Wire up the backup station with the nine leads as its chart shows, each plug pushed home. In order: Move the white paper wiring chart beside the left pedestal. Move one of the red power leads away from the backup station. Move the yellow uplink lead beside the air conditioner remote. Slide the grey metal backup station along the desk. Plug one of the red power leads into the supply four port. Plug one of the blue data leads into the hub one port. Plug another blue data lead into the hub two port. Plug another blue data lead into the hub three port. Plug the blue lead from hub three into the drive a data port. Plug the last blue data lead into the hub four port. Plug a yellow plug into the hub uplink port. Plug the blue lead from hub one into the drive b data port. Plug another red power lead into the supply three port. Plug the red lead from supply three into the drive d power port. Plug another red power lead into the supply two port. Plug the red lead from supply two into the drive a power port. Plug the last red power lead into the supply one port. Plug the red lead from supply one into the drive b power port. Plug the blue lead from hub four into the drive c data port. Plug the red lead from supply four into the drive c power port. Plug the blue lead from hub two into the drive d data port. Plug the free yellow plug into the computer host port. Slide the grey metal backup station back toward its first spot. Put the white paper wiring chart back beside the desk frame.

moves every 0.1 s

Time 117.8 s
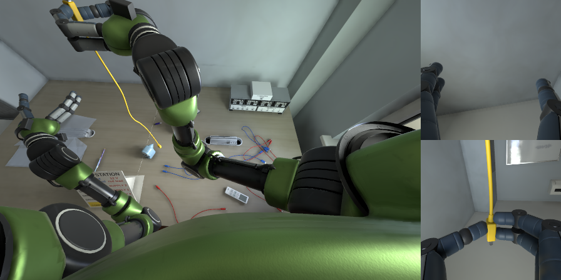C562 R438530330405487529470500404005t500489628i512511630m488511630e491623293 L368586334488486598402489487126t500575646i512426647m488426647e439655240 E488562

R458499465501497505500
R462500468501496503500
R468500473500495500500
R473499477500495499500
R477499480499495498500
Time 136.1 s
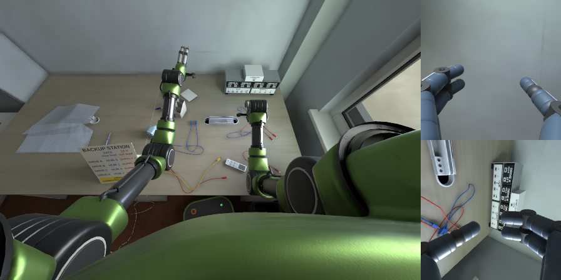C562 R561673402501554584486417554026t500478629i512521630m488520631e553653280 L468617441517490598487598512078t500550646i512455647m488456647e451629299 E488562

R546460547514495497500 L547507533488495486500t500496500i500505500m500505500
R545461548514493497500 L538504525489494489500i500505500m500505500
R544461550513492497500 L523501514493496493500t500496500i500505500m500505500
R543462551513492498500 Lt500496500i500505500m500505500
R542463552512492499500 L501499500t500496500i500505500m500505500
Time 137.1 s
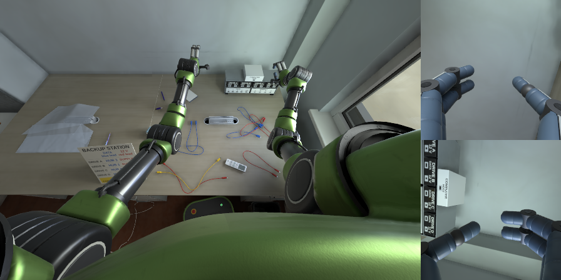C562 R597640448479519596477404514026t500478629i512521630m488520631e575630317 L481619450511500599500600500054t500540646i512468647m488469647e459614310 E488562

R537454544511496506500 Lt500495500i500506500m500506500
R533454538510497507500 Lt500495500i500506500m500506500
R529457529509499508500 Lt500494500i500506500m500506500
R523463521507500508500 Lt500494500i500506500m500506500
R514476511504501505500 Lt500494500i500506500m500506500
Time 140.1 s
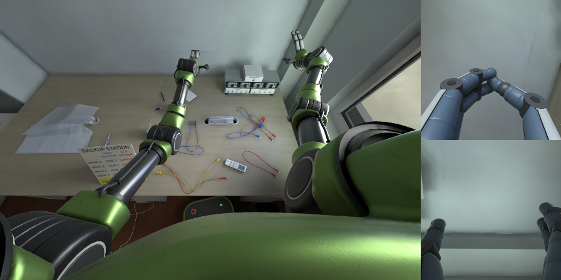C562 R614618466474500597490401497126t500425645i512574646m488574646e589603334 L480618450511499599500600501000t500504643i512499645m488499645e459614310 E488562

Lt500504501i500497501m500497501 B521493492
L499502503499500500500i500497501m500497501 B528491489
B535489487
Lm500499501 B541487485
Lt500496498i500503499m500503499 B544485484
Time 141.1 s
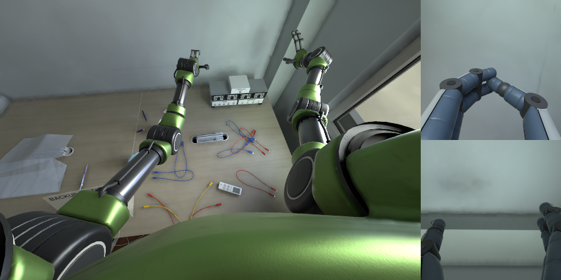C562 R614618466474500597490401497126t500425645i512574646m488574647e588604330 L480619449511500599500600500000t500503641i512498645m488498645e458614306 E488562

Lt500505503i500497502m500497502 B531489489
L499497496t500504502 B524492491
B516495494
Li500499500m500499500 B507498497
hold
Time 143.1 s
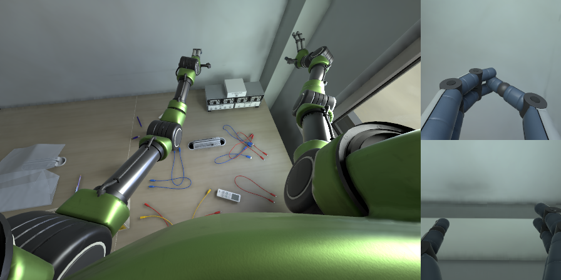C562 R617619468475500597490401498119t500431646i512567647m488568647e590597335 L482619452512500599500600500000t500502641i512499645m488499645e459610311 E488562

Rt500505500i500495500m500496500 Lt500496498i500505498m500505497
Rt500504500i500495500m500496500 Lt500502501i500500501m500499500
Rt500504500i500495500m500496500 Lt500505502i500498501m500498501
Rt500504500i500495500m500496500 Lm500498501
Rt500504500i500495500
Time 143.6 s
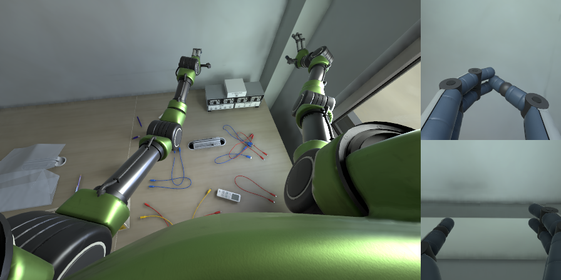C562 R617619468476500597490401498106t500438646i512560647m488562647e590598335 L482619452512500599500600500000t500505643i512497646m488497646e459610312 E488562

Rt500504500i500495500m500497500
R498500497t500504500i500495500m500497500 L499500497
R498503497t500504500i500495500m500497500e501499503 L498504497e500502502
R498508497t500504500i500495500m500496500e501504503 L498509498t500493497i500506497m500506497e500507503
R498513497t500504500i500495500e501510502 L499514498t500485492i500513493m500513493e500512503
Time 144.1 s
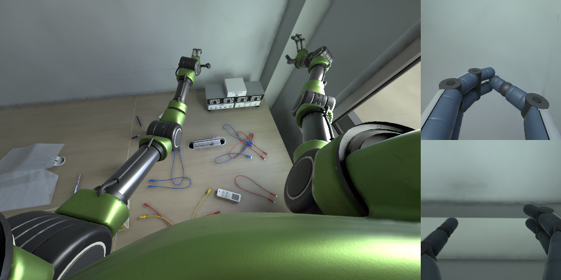C562 R617619468476500597490401498093t500444646i512552647m488557647e590597335 L482619452512500599500600500000t500505643i512497646m488497646e459610312 E488562

R498517497t500504500i500495500m500496500e501514502 L499518498t500482490i500515492m500515492e500515503
R498522497t500504500i500495500m500496500e501516502 L499523498t500490495i500509496m500509496e500518502
R498526497t500504500i500495500e501516503 L499527498t500498499i500503499m500503499e500520502
R498526497t500504500i500495500m500496500e501517503 L499527498t500504502i500498501m500498501e500520502
R498523497t500504500i500495500m500496500e501517503 L499524498t500504502i500498501m500498501e500520503
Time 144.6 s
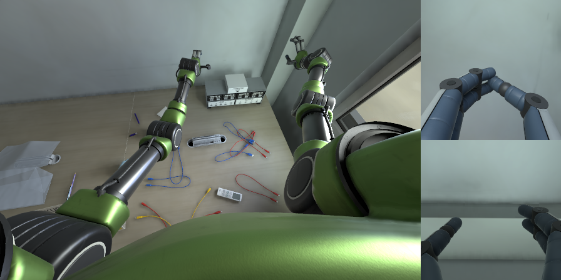C562 R617621468476500597490401498083t500449646i512546647m488552647e590598335 L482621452512500599500600500000t500504642i512498646m488498646e459611311 E488562

R498522497t500504500i500495500m500496500e501517503 L499523498e500520503
R498521497t500504500i500495500m500496500e501518502 L499521498e500520503
R499521497t500505500i500495500m500496500e501519502 L499522498e500520503
R499522497t500505500i500495500m500496500e501519502 L499522498e500521503
R499523497t500505500i500495500m500496500e501520502 L499524498e500521502
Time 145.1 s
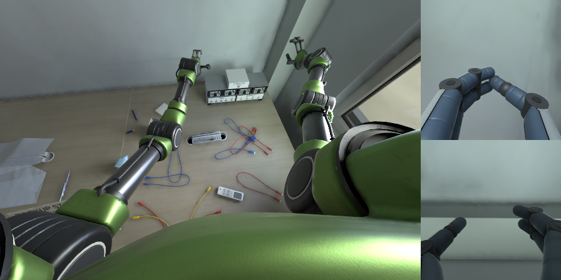C562 R617620468476500597490401498070t500456646i512539647m488547647e591597335 L482620452512500599500600500000t500506643i512497646m488497646e459611312 E488562

R498524497t500505500i500495500m500496500e501520502 L499525498e500521502
R498523497t500505500i500495500m500496500e500520502 L499524498t500500501m500501500e500521502
R498522497t500505500i500495500m500495500e500520502 L499522498e500521502
R498523497t500505500i500495500m500495500e501520502 L499523498i500501500e500521502
R498522497t500505500i500495500m500495500e501520502 L499523498e500521502
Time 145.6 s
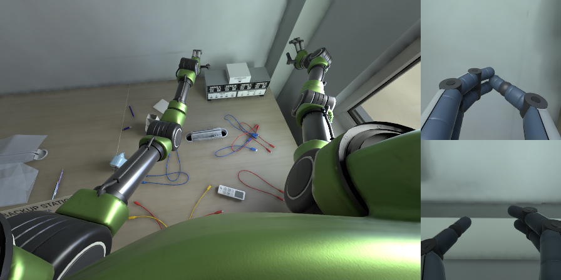C562 R617620468476500597490401498055t500464646i512531647m488540647e590596335 L482620452512500599500600500000t500506644i512496646m488497647e459609312 E488562

R498524497t500505500i500495500m500495500e501519502 L499525498e500521502
R498522497t500505500i500495500m500495500e501519502 L499523498m500501499e500521502
R498522497t500505500i500495500m500495500e501519502 L499523498e500520502
R499520497t500506500i500495500m500495500e501519502 L499521498t500499499e500520502
R499522497t500506500i500495500m500495500e501519502 L499522498t500499500e500520502
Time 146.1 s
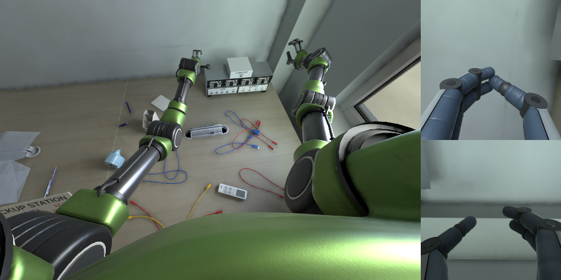C562 R617620468476500597490401498040t500472646i512524647m488533647e590596335 L482620452512500599500600500000t500505644i512497647m488497646e459609312 E488562

R499523497t500506500i500495500m500494500e501519502 L499523498i500502499m500502499e500521502
R498523497t500506500i500495500m500494500e501519502 L499524498e500521502
R498521497t500506500i500495500m500494500e500519502 L499523498e500520502
R498520497t500506500i500495500m500494500e500518502 L499522498e500519502
R498520497t500506500i500495500m500494500e501517502 L499521498e500519502
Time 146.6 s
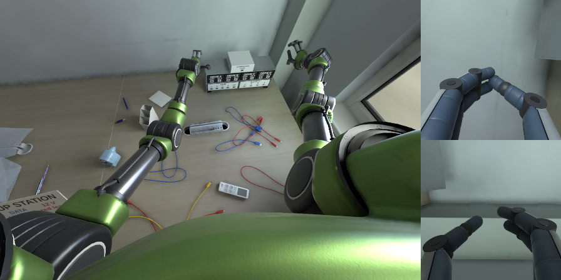C562 R617621468476500597490401498023t500481646i512517647m488524647e590596335 L482621452512500599500600500000t500505644i512497646m488497646e459610312 E488562

R498520497t500506500i500495500m500494500e501517502 L499520498e500519503
R499520497t500506500i500495500m500494500e501517502 L499521498e500519503
R499520497t500506500i500495500m500494500e501517502 L499520499e500519503
R499521497t500506500i500495500m500494500e501518502 L499521499e500519503
R498521498t500506500i500495500m500494500e500519502 L499521499e500520502
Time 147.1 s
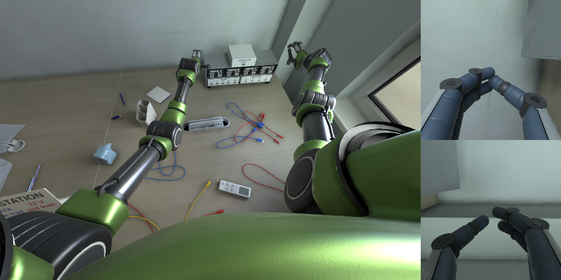C562 R617621468476500597490401498006t500490646i512510647m488516647e591596335 L482621453512500599500600500000t500505644i512497646m488497646e459609312 E488562

R498519498t500506500i500495500m500494500e500520502 L499520498e500521502
R498515498i500495500m500494500e500521502 L500516498e501521502
R499510497m500494500e500515501 L500511498e501515502
R499506497m500494500e501507502 L500506498e500507502
Rt500501499m500498499 L499502498
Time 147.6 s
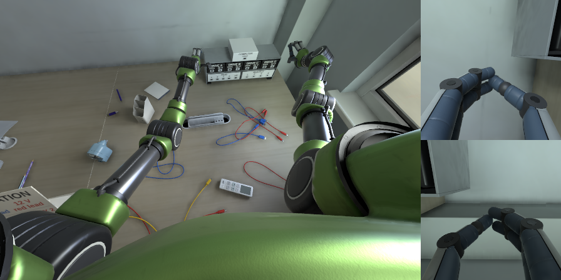C562 R617618468476500597490401498000t500494646i512505647m488508647e590597335 L482618452512500599500600500000t500505644i512497646m488497646e459610312 E488562

Rt500505497i500495498m500496498
Rt500510495i500492496m500493496
Rt500521488i500482491m500484492
Rt500517491i500486493m500488494
Rt500509495i500491496m500494497
Rt500501500i500498499m500501500
Rt500498501i500500499m500502501
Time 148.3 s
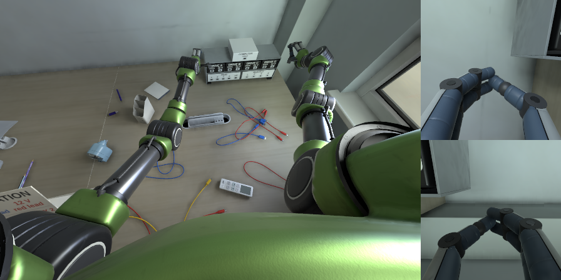C562 R617619468476500597490401498000t500498644i512504646m488505645e590598335 L482619452512500599500600500000t500505644i512497646m488497646e459610312 E488562

Rt500499500i500499500
R498502498i500499499e501498502 L499503499e500500502
R498508498e501505502 L499509499e500506502
R498516498e501513502 L499517498e500514502
R499523498e501517502 L499523498e500520501
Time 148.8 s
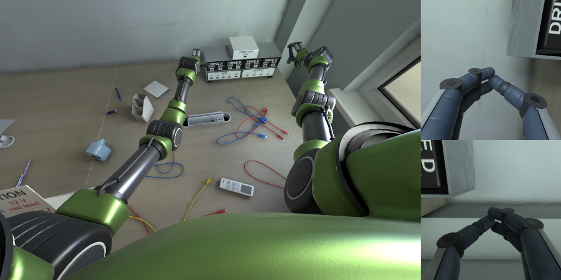C562 R617619468476500597490401498000t500497644i512504646m488506646e590597335 L482619453512500599500600500000t500505644i512497646m488497646e459610312 E488562

R499528498e501519502 L499528498e500522501
R499527497m500499500e501519502 L499528499e500522502
R499523497e501520502 L499524499e500521502
R499523497e501520502 L499523498e500521502
R499521497e501520502 L499522498e500521502
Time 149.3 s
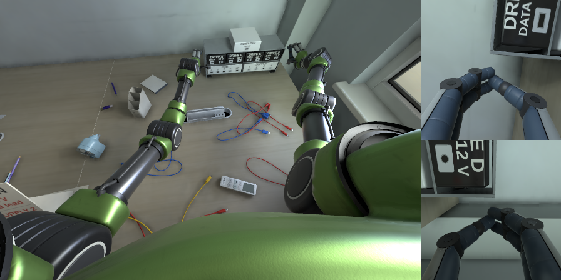C562 R617620468476500597490401498000t500496644i512504646m488506646e591597335 L482620453512500599500600500000t500505644i512497646m488497646e459610312 E488562

R498521498e500519502 L500522498e500521502
R498521498e500519502 L500522499e500521502
R498523498e500520502 L500523499e500521502
R499523497e501521502 L499523499e500522502
R499522497e501521502 L499523498e500522502
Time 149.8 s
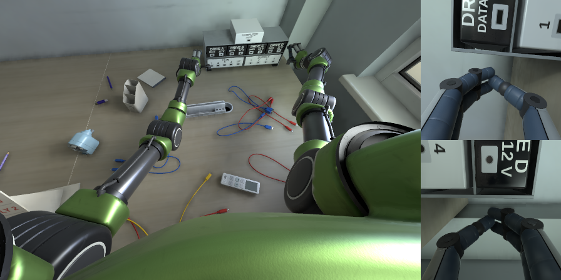C562 R617621468476500597490401498000t500496644i512504646m488506646e591596335 L482620453512500599500600500000t500505644i512497646m488497646e459609312 E488562

R499519497e501520501 L499520498e500521502
R499513498e500518501 L499514498e500518502
hold
hold
hold
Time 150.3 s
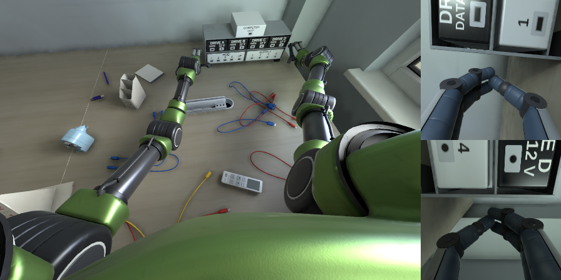C562 R617619468476500597490401498000t500496644i512504646m488506646e591597335 L482618453512500599500600500000t500505644i512497646m488497646e459610312 E488562

hold
hold
hold
R496498500 L501499501
R494498502 L503499504
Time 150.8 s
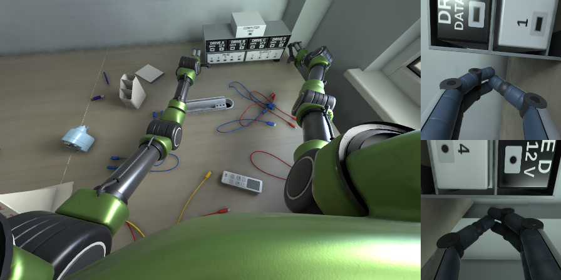C562 R617619468476500597490401498000t500496644i512504646m488506646e590597335 L482619453512500599500600500000t500505644i512497646m488497646e459610312 E488562

R492498503 L505499506
R493499504 L505499506
R492499504i500499500 L504499505
R492498503 L504499505
R492498503 L504500506
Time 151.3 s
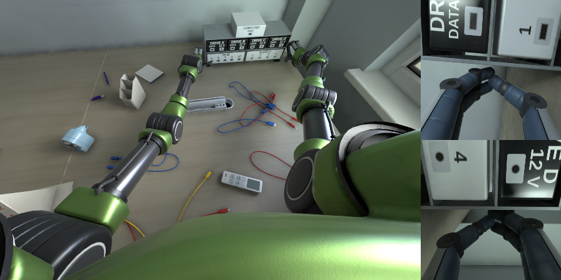C562 R614619471476500597490401497000t500496644i512504646m488506646e589593338 L485619456512500599500600500000t500505644i512497646m488497646e461604315 E488562

R493498503 L505499506
R495498501 L503499503
R496498499
hold
hold
R496498497 L501498498
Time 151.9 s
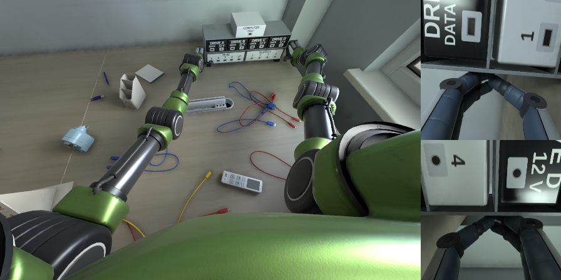C562 R613619473476500597490401497000t500496644i512504646m488505646e589590339 L486619458512500599500600500000t500505644i512497646m488497646e462599318 E488562

R495498497 L503498499
R494499497 L505499499
R493499498 L506499498
R493499498 L506499498t500499500
L506499498
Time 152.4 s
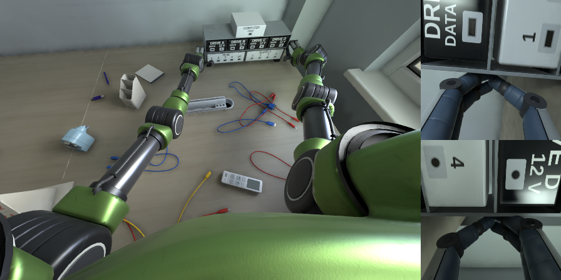C562 R613619472476500597490400498000t500496644i512503646m488505646e589592339 L486619458511500599500600500000t500505644i512498646m488497646e462598318 E488562

Rt500500499
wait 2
R491499498 L508499498
R488499498t500501500 L510499499
R486499498 L513499499
R485500498t500501500 L514500498
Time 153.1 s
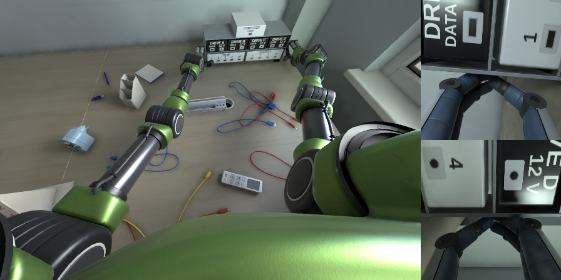C562 R612618472477500597491400498000t500495644i512502646m488505646e588594338 L486619459510500599500600500000t500505644i512498645m488497646e462598318 E488562

R484500498 L515500498
Ri500502500 Lt500500499
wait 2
Rt500501499
Lm500502500
R485500496 L515499496
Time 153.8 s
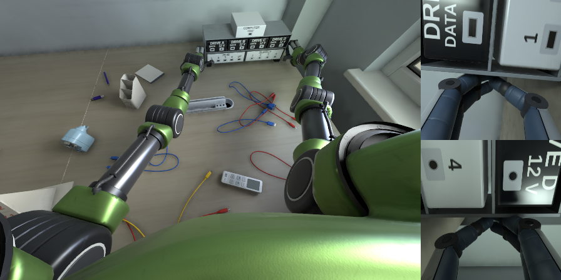C562 R612618472478500597491400498000t500495644i512502646m488505646e588594338 L486619459510500600500600500000t500506643i512498644m488497646e462597318 E488562

R485499493i500503500 L514498493i500500502
R485498491t500501500 L514497491
R484497488 L514496489t500499500i500501501
R484495487 L514494487
R484495485 L514493485
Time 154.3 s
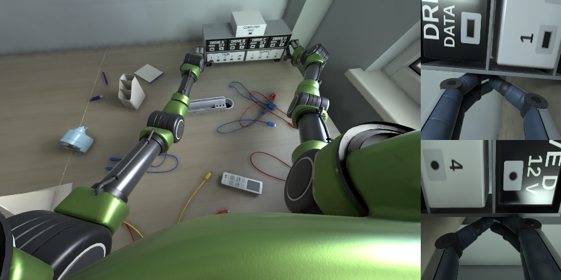C562 R612618469478501598491400499000t500495644i512503646m488505646e587600334 L486619456509501600500600499000t500506644i512496647m488497647e462602314 E488562

R485494484 L515492484t500499500
R485493483 L515491484m500501499
L515492485i500502498
Rt500500499
L514494490
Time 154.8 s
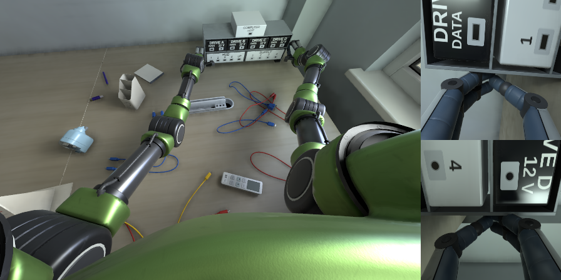C562 R612618466478501598491400499000t500494644i512501646m488505646e587604331 L486618453508501600500600499000t500506644i512497647m488497646e462606312 E488562

hold
hold
R484495493 L516494492
R483494493 L518493492
R483493493 L519492492
R482492493i500505501 L521491492
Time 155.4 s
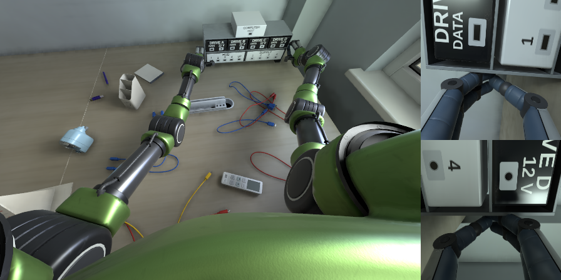C562 R612617466478501598491400499000t500493644i512500645m488505646e587605331 L486618453508501600499600499000t500506644i512498646m488497646e462606312 E488562

hold
Rt500501500 Lt500498500
hold
R481493493 Lt500498500
Rt500501499i500507501
Lt500499499
L521492492i500499500
L522492492
R482493493 L523492492
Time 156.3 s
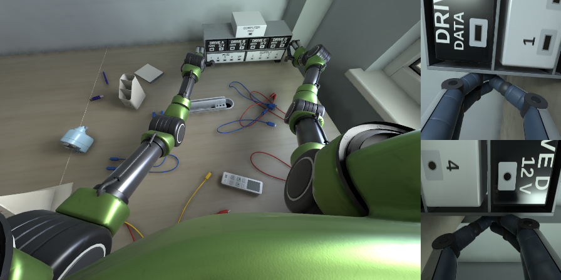C562 R612617466478500598491400498000t500492644i512499645m488505646e587605331 L486618453507501600499600499000t500506644i512499646m488497646e463605312 E488562

R482493494t500501500 L524492492
Ri500508502
hold
Rt500501499
hold
Rt500500499i500509502
hold
Li500498500 B498500500
Lt500499499 B495500500
B491501500
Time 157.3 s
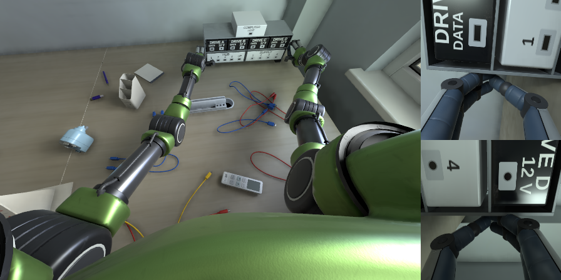C562 R612617466478500598491400498000t500491643i512499645m488505646e587605330 L486618453507501600499600499000t500506644i512499646m488497646e463605312 E488562

B488501499
B487501499
Lt500499500 B488501500
B491501500
B494500499
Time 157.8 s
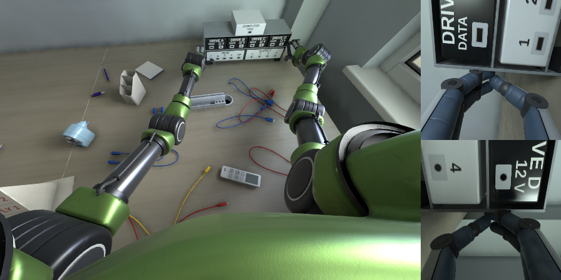C562 R612616466479501598491400499000t500492643i512500645m488505646e587605331 L486617454506501600499600499000t500506644i512497647m488497646e463604313 E488562

L525492488t500499500i500501499
hold
Ri500508502
hold
hold
R488499495 L520495491
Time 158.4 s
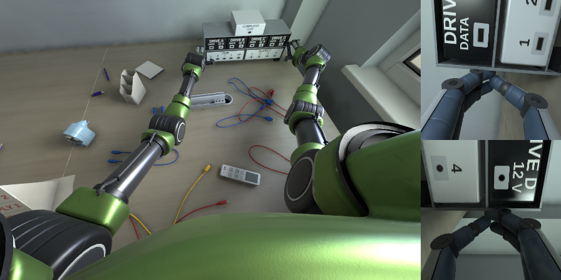C562 R612616466479500598490401498000t500492643i512500645m488505646e587606331 L486617454506501600500600499000t500506644i512498647m488497646e464604313 E488562

R492501496500496501500 L515498493501508500500
R496503497500497502500 L509500495
R501504499t500504498i500503500m500498498 L504502496501507500500
R505506499500499502500t500513493i500494496m500491495 L499504498i500502498
R508506500t500521489i500485492m500485492 L495505499t500499500
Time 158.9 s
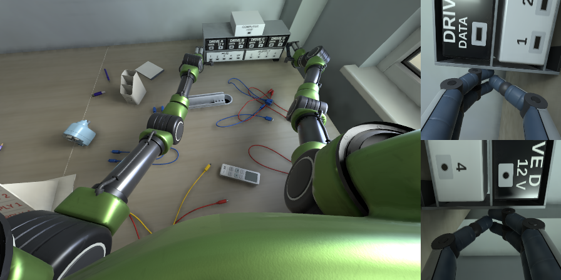C562 R613618468477500597492400498000t500495641i512504645m488503644e588602334 L486618456511500599500600500000t500506644i512495648m488497646e462604315 E488562

R507504499t500516492i500487494m500488495 L494505500500503500500
Rt500508497i500493497m500494497 Lt500499500
Rt500490505i500506503m500502503 Li500503499
hold
Rm500502502
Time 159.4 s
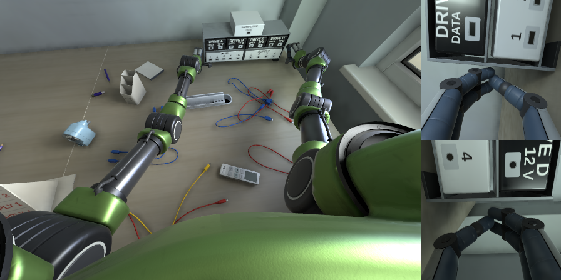C562 R614620468477500597493400498000t500494643i512506646m488504646e589600335 L484620456514500599500600500000t500506644i512497647m488497646e460604316 E488562

R499498499i500502501
Ri500499500 B507500501
Rt500500501i500501500 B518499500
R498500500499500500500t500501498i500497498m500496498 B525498500
Rt500510494i500490495m500489495 B522498500
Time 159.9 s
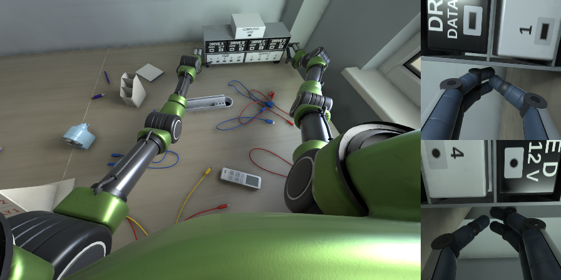C562 R614619469477499597493400498000t500490645i512507647m488505647e589599338 L484619457514500599500600500000t500506644i512497647m488497646e460603319 E488562

Rt500518489i500483492m500483491 B511498500
Rt500518490i500485492m500484491
Rt500511495i500492496m500490495
Rt500503499i500498499m500495498
R498501501t500497501i500502501m500501500
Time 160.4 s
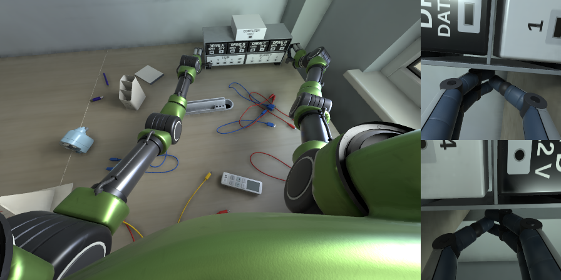C562 R615619468477500597493400498000t500495641i512501644m488500645e589600336 L484619457514500599499600500000t500506644i512497647m488497646e460604316 E488562

Rt500494502i500505502m500503501
Rt500495502
hold
Rt500501500i500499500m500499500
Rt500511495i500491496m500491496
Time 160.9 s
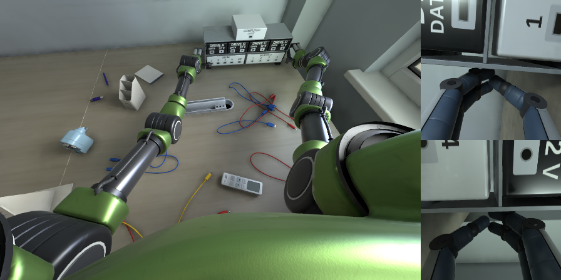C562 R615620468477500597493400499000t500490643i512505646m488502646e589599335 L484620456514500599499600500000t500506644i512497647m488497646e460604316 E488562

Rt500519490i500484492m500485492
Rt500518490m500485492
Rt500511495i500492496m500490495
R497497497t500503499i500497499m500496498 L500498499
R495497497t500497501i500502501m500501500 L501498500
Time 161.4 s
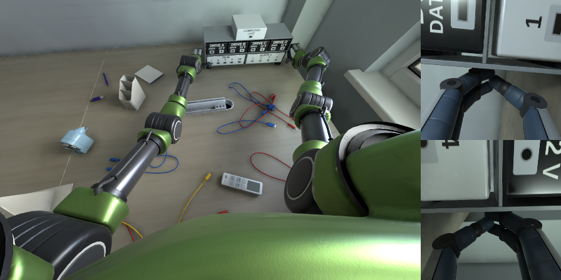C562 R614620468477500597493400499000t500495642i512500644m488499645e589599335 L484620456514500599500600500000t500506644i512497647m488497646e460604316 E488562

R491497497t500494502i500505502m500503501 L504498501
R489497497m500503501 L507499500
R488498497i500503501m500502501 L509499499
R488498497t500502500i500499500m500499500 L510498499
R486498497t500512495i500492496m500491496 L512498499
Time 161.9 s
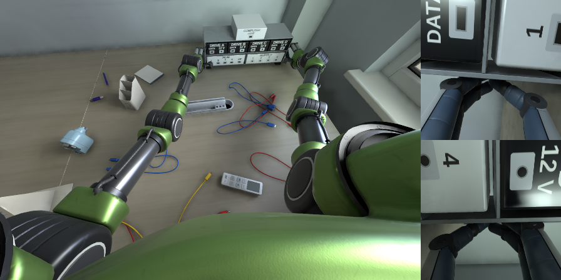C562 R612619468477500597493400499000t500490643i512504645m488503646e587603334 L485620457513500599500600500000t500506644i512497646m488497646e461601317 E488562

R483499498t500519490i500486493m500485492 L515499499
Rt500516491i500488493
R483501498t500508496i500493496m500493496
R483501498500497499500t500501500i500499499m500498499
Rt500494503i500504501m500503501 L515499498
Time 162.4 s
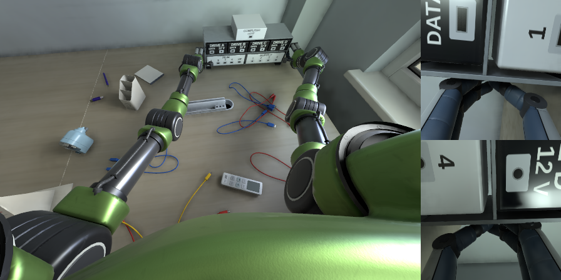C562 R612619468479499598494400498000t500495642i512501645m488500645e587604334 L485620458512500599500600500000t500506644i512498645m488497646e461601317 E488562

Rm500503501
hold
R482499497 L516498497
R481498497t500502499i500501500m500498499 L517497495
R481496497t500511495i500494497m500491496 L518495494
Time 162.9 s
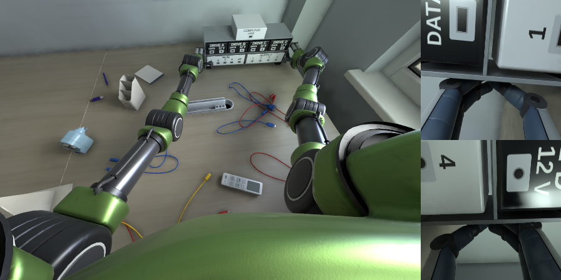C562 R612619467479500598494400498000t500491644i512501645m488503646e587605333 L485619457512500599500600500000t500506644i512498645m488497646e461601316 E488562

R480495496t500519490i500488493m500484492 L519494492
R479494496t500516491m500486493 L520492491
R478494495t500508495i500495496m500493496 L521491490
Rt500501499i500501499m500498499
Rt500495502i500506502m500504502
